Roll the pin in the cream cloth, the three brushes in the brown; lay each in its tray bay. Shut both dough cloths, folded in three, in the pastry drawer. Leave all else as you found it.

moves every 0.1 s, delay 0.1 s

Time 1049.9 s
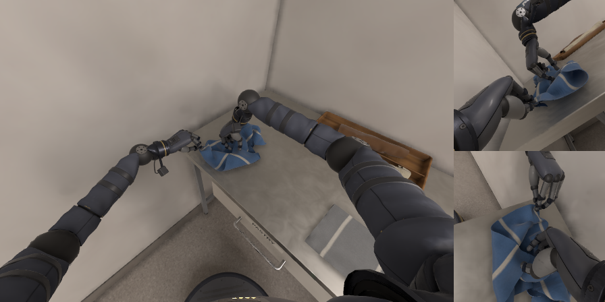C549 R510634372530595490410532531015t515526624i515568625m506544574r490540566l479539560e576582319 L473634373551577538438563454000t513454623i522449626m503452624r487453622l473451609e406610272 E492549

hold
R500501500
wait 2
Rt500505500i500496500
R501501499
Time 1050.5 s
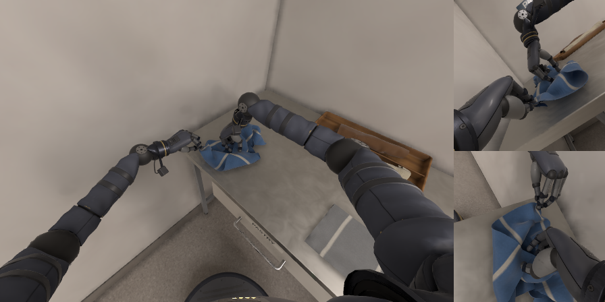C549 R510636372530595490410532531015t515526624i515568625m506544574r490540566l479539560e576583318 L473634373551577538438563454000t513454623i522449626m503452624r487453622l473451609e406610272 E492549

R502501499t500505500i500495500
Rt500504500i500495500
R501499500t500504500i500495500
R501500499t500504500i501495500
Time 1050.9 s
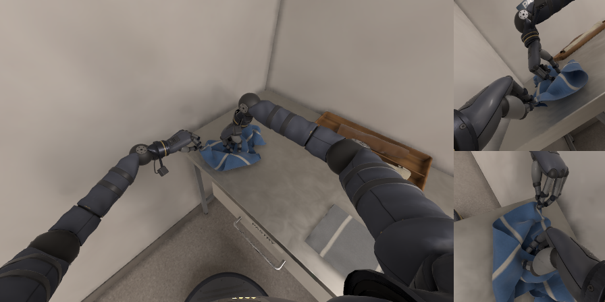C549 R510636371530595490410532531006t515532624i515562626m506544574r490540566l479539560e577584318 L473634373551577538438563454000t513454623i522449626m503452624r487453622l473451609e406610272 E492549

R502500499t500504500i501495500
Rt500504500i501495500
Rt500504500i500495500
Rt500504500i500495500
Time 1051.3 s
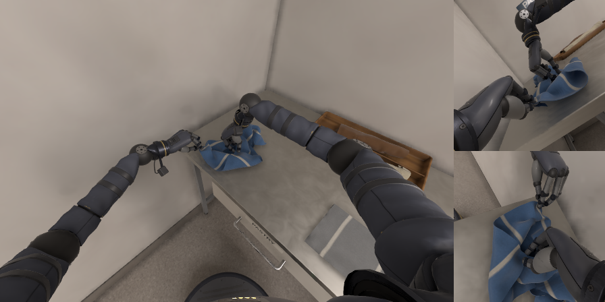C549 R511636371530595490410532531000t515537624i516556626m506544574r490540566l479539560e577584318 L473634373551577538438563454000t513454623i522449626m503452624r487453622l473451609e406610272 E492549

Rt499504500i500495500
Rt500505500i501494499
Rt500506500i501493498
Rt500508499
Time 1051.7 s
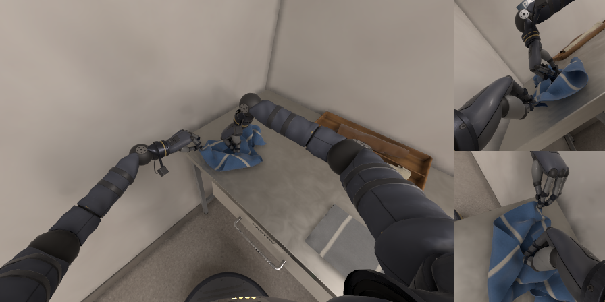C549 R511636371530595490410532531000t515539625i516553626m506544574r490540566l479539560e577584318 L473634373551577538438563454000t513454623i522449626m503452624r487453622l473451609e406610272 E492549

Rt500508497i501493498
Rt502520492i504481492m500500497r500500498l500500498
Rt503530486i506471486r500500497
Rt504533484i506468483m500500497r500500497l501500497
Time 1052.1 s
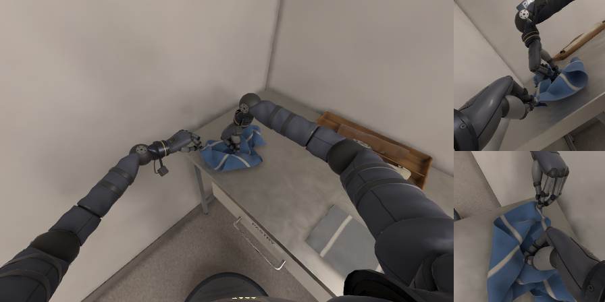C549 R511636371530595490410532531000t514542625i517550625m506544573r490540565l479539559e577584318 L473634373551577538438563454000t513454623i522449626m503452624r487453622l473451609e406610272 E492549

Rm500500497r500500497
Ri506471484m500500497r500500497l501501497
Rm500500497r500500497
R500499500500501501500m500500497r500500497l500500498
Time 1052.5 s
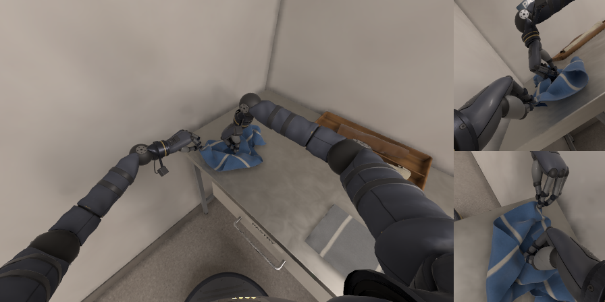C549 R511636371530595490410532531000t511543624i517549625m506544569r490540561l479540555e577584318 L473634373551577538438563454000t513454623i522449626m503452624r487453622l473451609e406610272 E492549

R501497499501502502500m500500497r500500497l500500498
R502494498502504503500m500500497l500500498
R503490497502506505500m500500497r500501498l500501498
R504487496503507507500m500501498
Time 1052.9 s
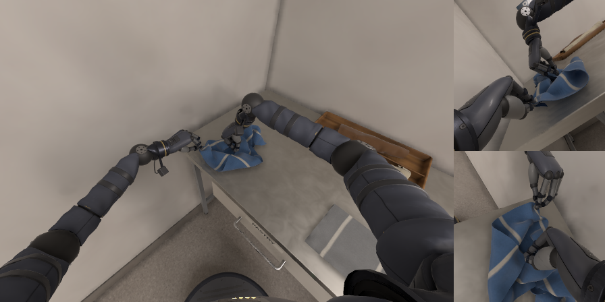C549 R511634371526596491411528536000t511543624i517549625m506544565r491540558l479540553e580584317 L473634373551577538438563454000t513454623i522449626m503452624r487453622l473451609e406610272 E492549

R504487495503508507500m500501498r499501499l500501499
R504487495503508507500r499501499l500501499
R503489497502507506500t505506498i501495498m500500502r499501501l500500501
R502493498501505504500m500499505r500500503l501499503
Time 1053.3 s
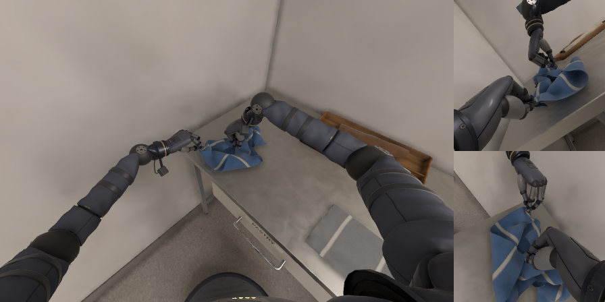C549 R512629369515599493413516547000t511543624i517549625m506545563r490541557l478541551e588585314 L473634373551577538438563454000t513454623i522449626m503452624r487453622l473451609e406610272 E492549

R501496499501502502500t505513496i502489496m500500501r500501500l500500501
R500499499t503515494i502486494m500500497r500501497l500501498
Rt502506498i501495498m500500497r500501497l500501498
Rt502503499i500497499m500500499r500501499
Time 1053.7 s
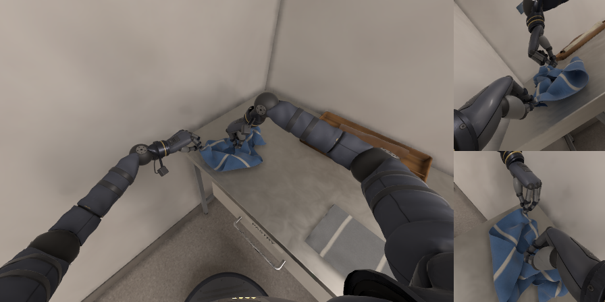C549 R513627369511599493414513550000t513542624i518551625m506544564r490542557l478542552e590585312 L473634373551577538438563454000t513454623i522449626m503452624r487453622l473451609e406610272 E492549

Rt502503498m500500502r500500501l501499501
R499500501499499497500t502497500i500503501m500500504r500499502l501499502
R498499501497498494500t501485500i498518502m500499507r500498507l500499502
R496499501496497491500t501479500i498523500m500499508r500499505l500499504
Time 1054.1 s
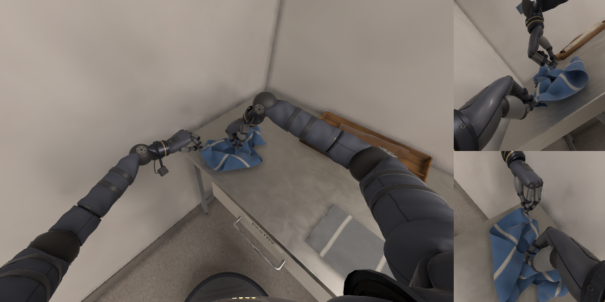C549 R512627369515599492414517549000t514540624i518553626m506544566r490542558l479541553e589585313 L473634373551577538438563454000t513454623i522449626m503452624r487453622l473451609e406610272 E492549

R496499502495496489500t500480500i498520500m500500506
R495499502494495488500i499513498m500500504r500500502
R495499502494495487500t500496500i499504498r500500502l500500502
R496499502494495487500t501499500r500500502
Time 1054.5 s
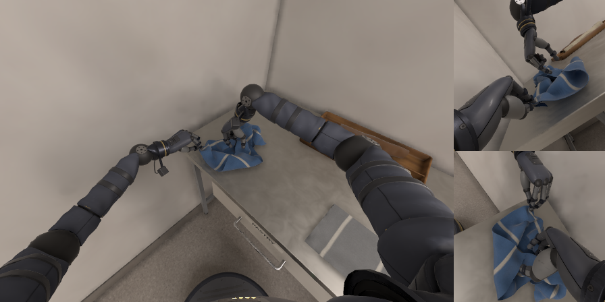C549 R511627369532594486416535541026t514519624i515577627m506543574r490541563l478540556e580581318 L473634373551577538438563454000t513454623i522449626m503452624r487453622l473451609e406610272 E492549

R496499502494495487500r500500502l500500502
R495499501495495487500
R495499501495495488500t500501500
R497499501496496490500i500499500l501500501
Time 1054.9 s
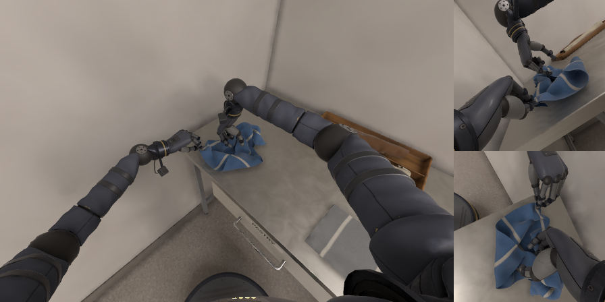C549 R510626370551584481422554531026t515518624i515575625m506543574r490541565l478540558e567576323 L473634373551577538438563454000t513454623i522449626m503452624r487453622l473451609e406610272 E492549

R498499501497497493500
Rl501499501
hold
R500500500500500500500
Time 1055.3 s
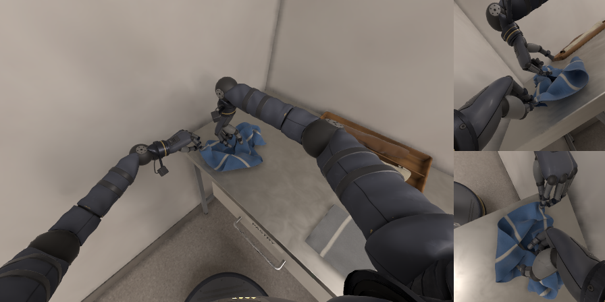C549 R510626370558579480426562526025t515519624i515575625m506543574r490541566l479539559e559573324 L473634373551577538438563454000t513454623i522449626m503452624r487453622l473451609e406610272 E492549

hold
hold
hold
hold
R502502497501504501500t500495500i500505500
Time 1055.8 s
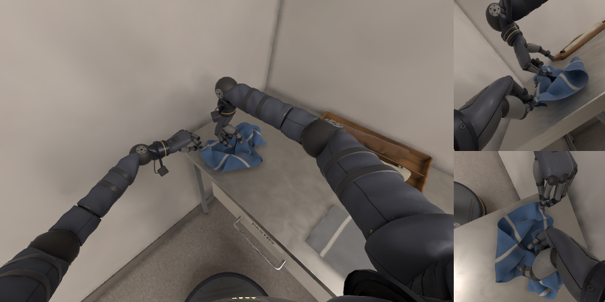C549 R510626370558579480426562526025t515519624i515575625m506543574r490541566l479539560e559573324 L473634373551577538438563454000t513454623i522449626m503452624r487453622l473451609e406610272 E492549

R504504495501508502500t500493500i500507500e512502499
R505505495501509502500
R505504495501508502500
R503502497500505501500
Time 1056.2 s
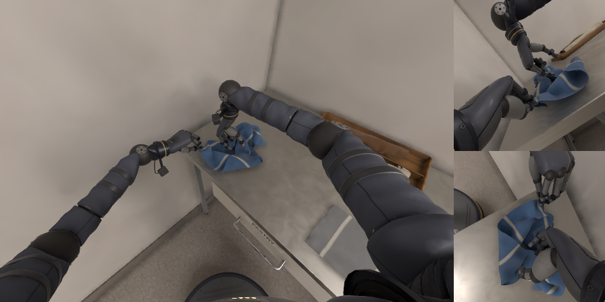C549 R511628368554580475427559535034t515513624i515581625m506543574r490541566l479539560e563575324 L473634373551577538438563454000t513454623i522449626m503452624r487453622l473451609e406610272 E492549

hold
hold
R499503499
R500506498
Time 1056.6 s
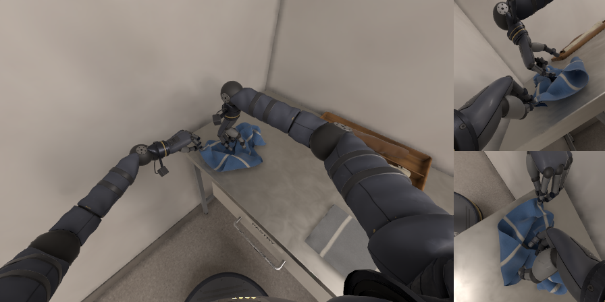C549 R511628368553581473428559537035t515512624i515581625m506543574r490541566l479539560e565575323 L473634373551577538438563454000t513454623i522449626m503452624r487453622l473451609e406610272 E492549

R500507498
R500506498
R500506498
R501506499501501501500
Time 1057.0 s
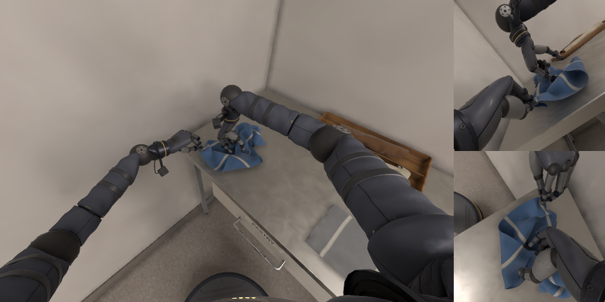C549 R511631367553581473428559537035t515512624i515581625m506543574r490541566l479539560e565577323 L473634373551577538438563454000t513454623i522449626m503452624r487453622l473451609e406610272 E492549

R501506499
R502506498500500500500
R502506498
R502505498
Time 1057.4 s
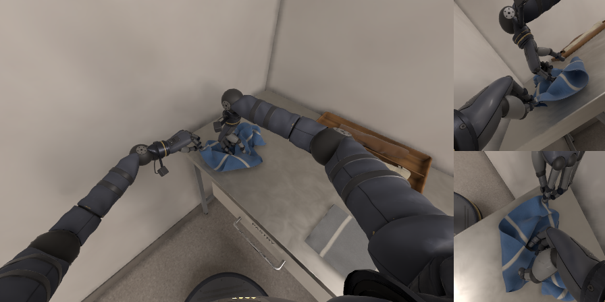C549 R512634366552581473428559537035t515512624i515581625m506543574r490541566l479539560e566578322 L473634373551577538438563454000t513454623i522449626m503452624r487453622l473451609e406610272 E492549

R504502497
R505500497
R506500497
R506500496
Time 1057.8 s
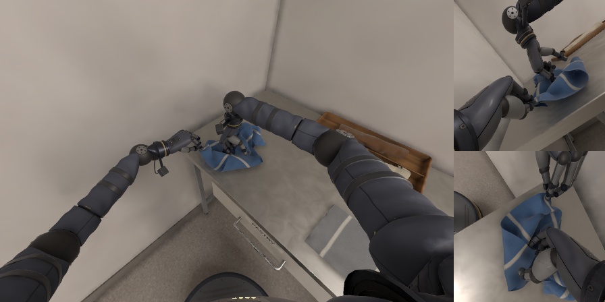C549 R513635365552581473428559537035t515512624i515581625m506543574r490541566l479539560e568579322 L473634373551577538438563454000t513454623i522449626m503452624r487453622l473451609e406610272 E492549

R506500496
R505500497
R504497498
R503495499
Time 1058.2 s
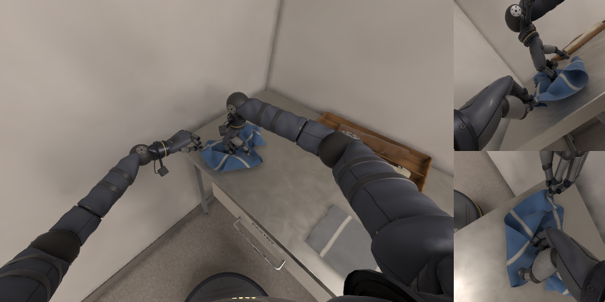C549 R516635364552581473428559537035t515512624i515581625m506543574r490541566l479539560e571580321 L473634373551577538438563454000t513454623i522449626m503452624r487453622l473451609e406610272 E492549

R502494499
R501493499
R501493499
R502494499
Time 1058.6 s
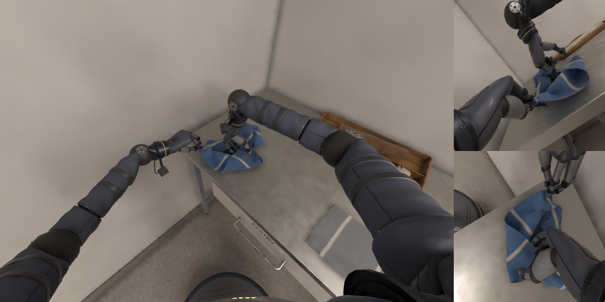C549 R517632363552581473428558537035t515512624i515581625m506543574r490541566l479539560e572579321 L473634373551577538438563454000t513454623i522449626m503452624r487453622l473451609e406610272 E492549

hold
hold
R500499500
hold
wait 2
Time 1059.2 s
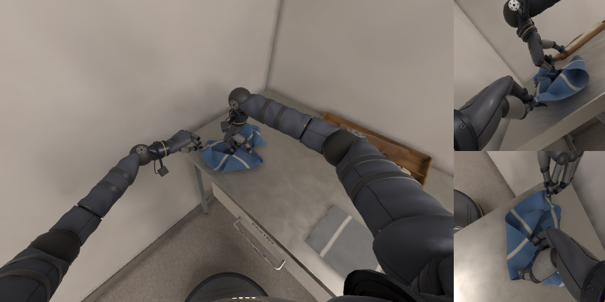C549 R517631363552581473428559537035t515512624i515581625m506543574r490541566l479539560e573578321 L473634373551577538438563454000t513454623i522449626m503452624r487453622l473451609e406610272 E492549

R499501500t500506500i500495500
R498501501
R498502501i500495500
R498501502t500504500i500495500
R498501501t500503500i500495500
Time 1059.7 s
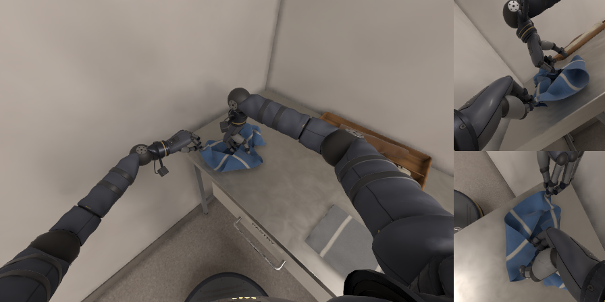C549 R517631364552581473428559537027t515518624i515576625m506543574r490541566l479539560e572578321 L473634373551577538438563454000t513454623i522449626m503452624r487453622l473451609e406610272 E492549

R498501501t500503500i500495500
R498502501t500503500i500495500
R498502501t500504500i500495500
R498501501t500504500i500495500
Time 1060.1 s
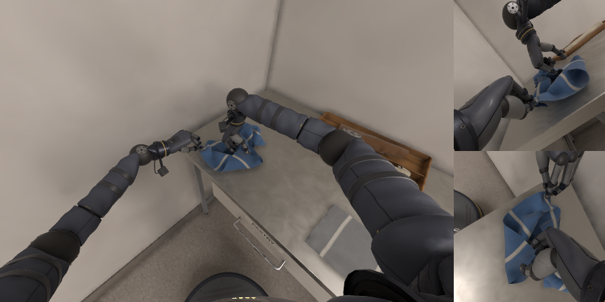C549 R515632364552581473428559537020t515521624i515570625m506543574r490541566l479539560e571579321 L473634373551577538438563454000t513454623i522449626m503452624r487453622l473451609e406610272 E492549

R498501501t500504500i500495500
R498501501t500504500i500495500
R498501501t500504500i500495500
R498501501t500504500i500495500
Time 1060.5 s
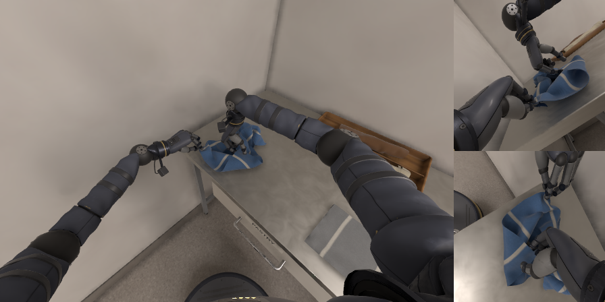C549 R515632365552581473428559537013t515526624i515564626m506543574r490541566l479539560e570579321 L473634373551577538438563454000t513454623i522449626m503452624r487453622l473451609e406610272 E492549

R498502502t500504500i501494500
R498502502t500504500i501494500
R498501501t500504500i501494500
R498501501t500504500i501494500
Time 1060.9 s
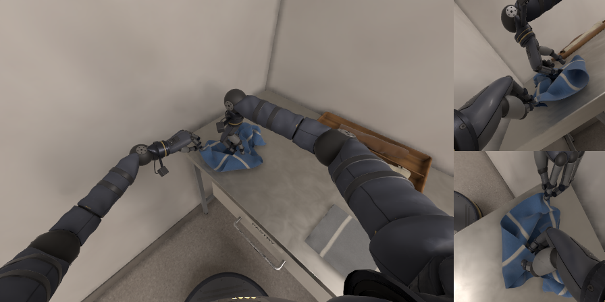C549 R514633365552581473428559537005t515531624i516558626m506543574r490541566l479539560e568579322 L473634373551577538438563454000t513454623i522449626m503452624r487453622l473451609e406610272 E492549

R498501501t500504500i501494500
Rt500504500i501494499
Rt500505500i501494498
Rt499505500
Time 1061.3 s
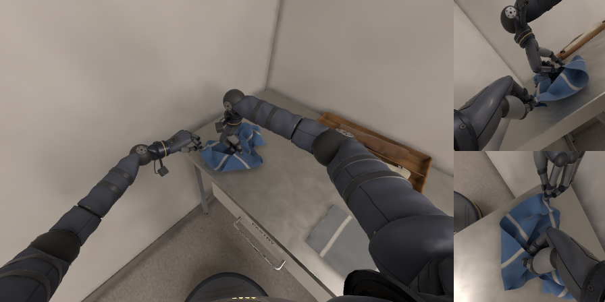C549 R513634366552581473428559537000t515535625i517551626m506543574r490541566l479539560e567579322 L473634373551577538438563454000t513454623i522449626m503452624r487453622l473451609e406610272 E492549

Rt499506500i500496499
Rt500507499
Rt500509499
Rt500507498i500497499
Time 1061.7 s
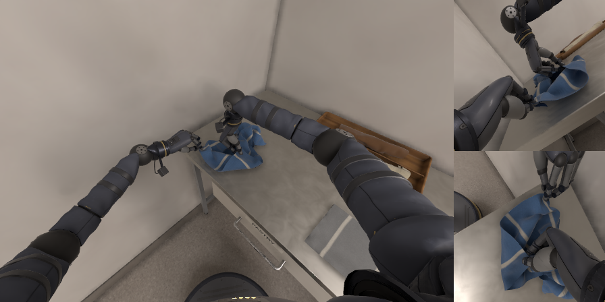C549 R513634366552581473428559537000t514537626i516552626m506543574r490541566l479539560e567579322 L473634373551577538438563454000t513454623i522449626m503452624r487453622l473451609e406610272 E492549

Rt502517494i503487495m500500498r500500499l500500499
Rt503527489i505476489m500500497r500500497l500500497
Rt504535483i506469483m500500497
Rt503537483i505469482m500500497r500500497l501500497
Ri506468483m500500497r500500497l501501497
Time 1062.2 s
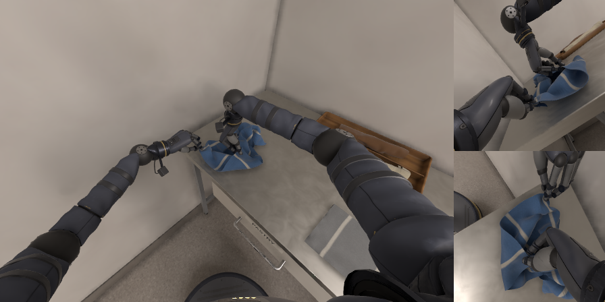C549 R513634366552581473428559537000t515537625i517551626m506543571r490540563l479539557e567579322 L473634373551577538438563454000t513454623i522449626m503452624r487453622l473451609e406610272 E492549

Rm500500497
Rm500500497r500500497l500500498
R501497499501502502500m500500497l500500498
R502494498503503504500m500500497r500501497l500500498
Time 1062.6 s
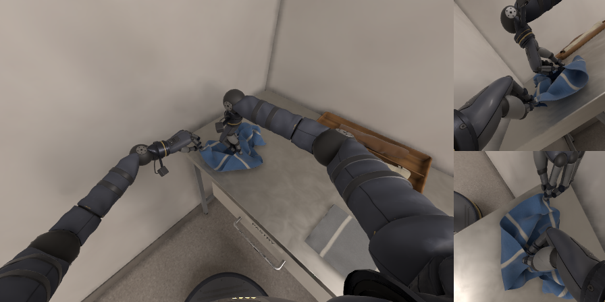C549 R513633366552581473428558538000t515537626i517551626m507543567r490540560l479540554e567579322 L473634373551577538438563454000t513454623i522449626m503452624r487453622l473451609e406610272 E492549

R503491497504505506500m500500497l500501498
R504489496505507508500
R505488496505507509500m500501498r499501499l500501499
R504488496505507509500r499501499l500501499e525499494
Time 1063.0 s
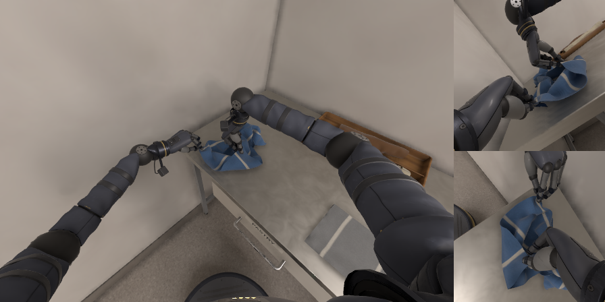C549 R514630364541588475426548548000t515537626i517551626m507543564r490541557l479540552e575580320 L473634373551577538438563454000t513454623i522449626m503452624r487453622l473451609e406610272 E492549

R503488496505507508500m500501499
R504488496505507508500m500501499r500501499
R503490496504506507500
R502494497503504505500
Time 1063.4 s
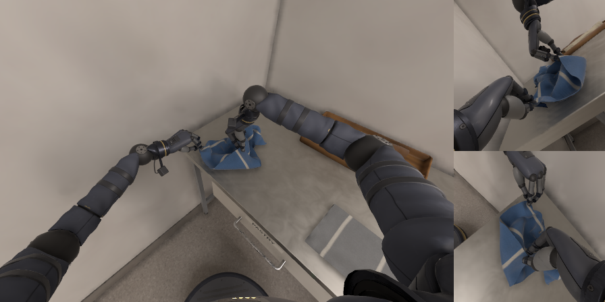C549 R515624363527594479427534559000t515538626i517551626m506545563r490542556l478541551e586579317 L473634373551577538438563454000t513454623i522449626m503452624r487453622l473451609e406609272 E492549

R501497499
hold
hold
hold
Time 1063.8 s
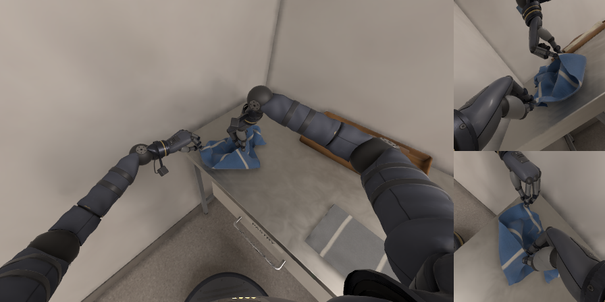C549 R515623362524595480427531561000t515538626i517551626m506545562r490543556l478541551e589580315 L473634373551577538438563454000t513454623i522449626m503452624r487453622l473451609e406609272 E492549

hold
R505495497502503502500 L501494499
R510491494504506503500 L501488498500498499500e491493499
R516486490506508504500 L502480496500497499500
R520481487507510506500 L503475495501496500500
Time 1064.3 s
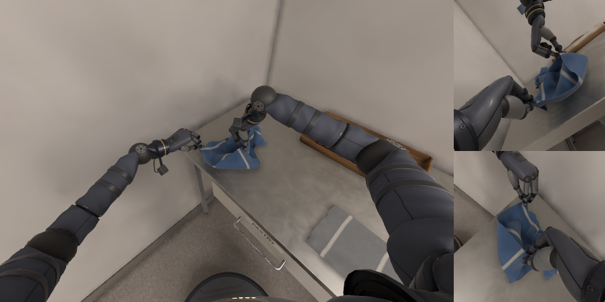C549 R517621361521596482429528565000t515538626i517551626m506545562r490543556l478541551e592580313 L474632373551577539439564453000t513454623i522449626m503452624r487453622l473451609e404608271 E492549

R521479487507511507500 L502473495501496500500
R520479488507511506500 L502473495500496499500
R518478490508511506500 L502472495500495499500
R516477492507510506500 L502472495500495500500
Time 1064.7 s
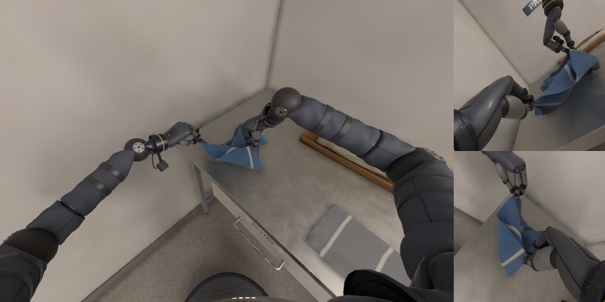C549 R526613356509599490439513578000t514538626i517551626m506545562r490543556l478541551e606578306 L474620371549577542442564450000t513454623i522449626m503452624r487453621l473451609e397603271 E492549

R513477495507509505500 L503471495500495500500
R511477497507509505500 L503470495500495499500
R510476499506506504500 L503470494499494500500
R509474500506504503500 L502470495499493500500
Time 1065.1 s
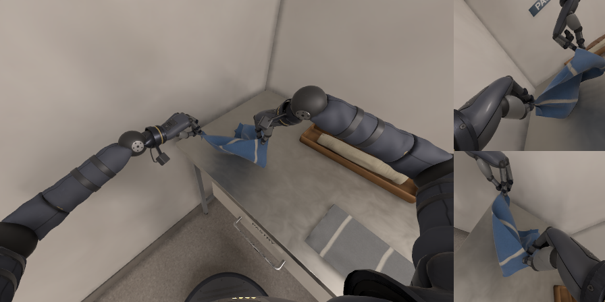C549 R531603354500600501451499587000t514538626i517551626m506545562r490543556l478541551e614575299 L476608369545576546446565446000t513454623i522449626m503452624r487453621l473451609e392596272 E492549

R509473500506503503500 L502470495499492500500
R509473500507503503500 L502469495499491500500
R508472500507503503500 L502468495500491500500
R508472501506503503500 L502468494500492500500
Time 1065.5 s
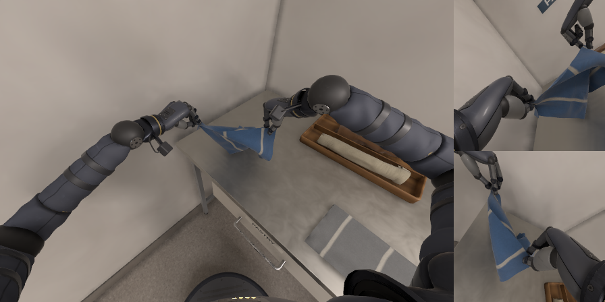C549 R535591355495599511456488589000t514538626i517551626m506545562r490543556l478541551e619572296 L476594367539577550453564439000t513454623i522449626m503452624r487453621l473451609e394598273 E492549

R508472501506503503500 L502468494500492501500
R508471502506503502500 L502467495499492501500
R507470502506503503500 L502467495499492500500
R506470502506503503500 L502467494500492500500
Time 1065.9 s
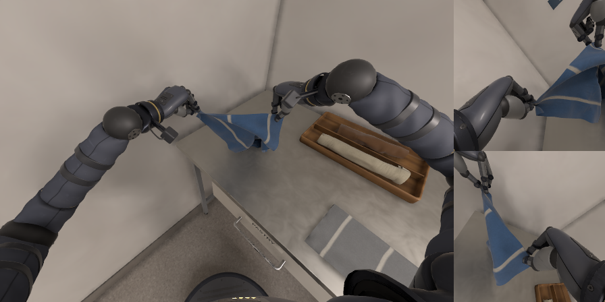C549 R539578356492597521461477589000t514538626i517551626m506545562r490543556l478541551e621568294 L477580364532578554461563433000t513453622i522449626m503452625r487453621l473451609e399598277 E492549

R506470502506503503500 L502467494500492501500
R506470502506503503500e503489499 L502468495499492501500
R505471502507503503500 L503468495499492500500
R504470502506503502500 L503468495500493500500
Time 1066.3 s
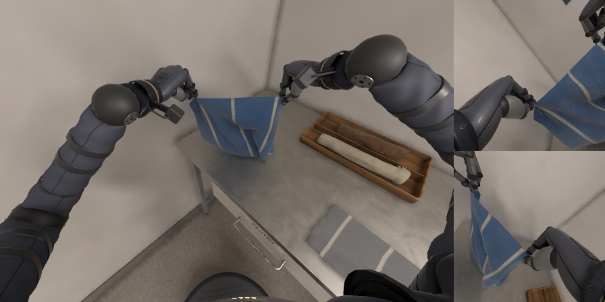C549 R541565357488595530466467588000t514538625i517551625m506545562r490543556l478541551e622564294 L478565362525578557469562428000t513453622i522448626m503452625r487453621l473451609e403593285 E492549

R503470502505502502500 L503468494500493501500e509476519
R503470502505501502500 L502468495499493501500
R503470503505501502500 L502468495499494500500
R502469503505501501500 L502468495499494500500
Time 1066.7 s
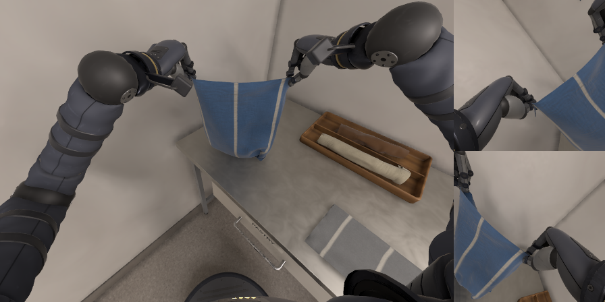C549 R543552358486591539470459586000t514538625i517551625m506545562r490543556l478541551e622560295 L478551360518579559477562425000t513453622i522448626m503452625r487453621l473451609e408584294 E492549

R502469503504501501500 L502468495499494500500
R501469503504501502500 L502468495499493500500
R502469503505502502500 L501468495500493500500
R501468503505501501500 L502468495500494501500
